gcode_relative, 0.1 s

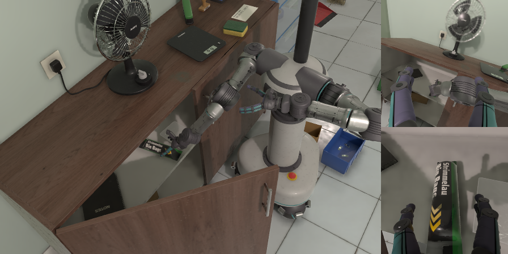R 448 -303 502, 33 -67 -67, -90 -44 0, 83, tips 0 -49 96, 8 48 97, -8 48 97. L 292 8 886, 45 -89 -7, -88 -45 16, 83, tips 0 50 96, 8 -49 97, -8 -49 97. Camera 938 554 1728, -39 -53 -75, -73 68 -10

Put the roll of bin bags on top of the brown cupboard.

T1 G91 G1 X-0.4 Y0.6 Z-8.5 A0.0 B0.0 C0.2 S77.4
